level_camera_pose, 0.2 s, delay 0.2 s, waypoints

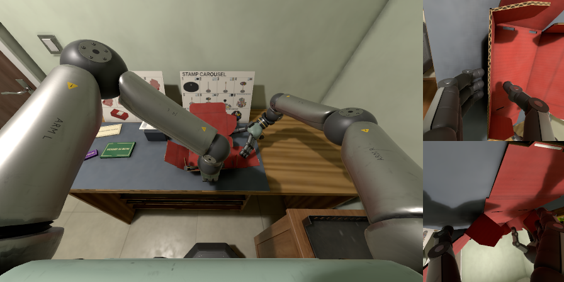R 130 559 482, -74 62 -28, 30 -6 -95, 126, tips 0 -83 141, 23 81 143, 0 81 143, -23 81 143. L -8 562 335, -2 90 44, -3 -44 90, 34, tips 0 26 145, 23 -25 147, 0 -25 147, -23 -25 146. Base. Head 0 48. Camera 611, 0 75 67, 100 0 0
R533640371426562472530494405126t500500500i500500500m500500500r500500500 L498641334498590544497456590034t500500500i500500500m500500500r500500500 B500500500 E500500

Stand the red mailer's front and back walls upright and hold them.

R533640371427563473530494405126i500500499 L498641334498590544497456590022t500495500i500507500m500507500r500505500
